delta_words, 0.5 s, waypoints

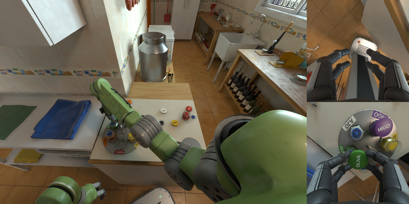R -247 612 421, 2 100 -1, 74 -2 -67, 32, tips 19 -23 145, 18 25 146, -18 25 146, -18 -23 146. L -262 665 25, 0 100 0, 67 0 74, 40, tips 18 28 147, 18 -28 146, -18 -28 146, -18 28 147. Base. Camera 764, 0 74 68, 100 0 0

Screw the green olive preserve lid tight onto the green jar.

R left 28 down 30 away 8 ccw 9 tipleft 1 close 15t499520492i500469487m500470488r500531486 L right 0 close 1i500500500m500500500r500500500 B500500500
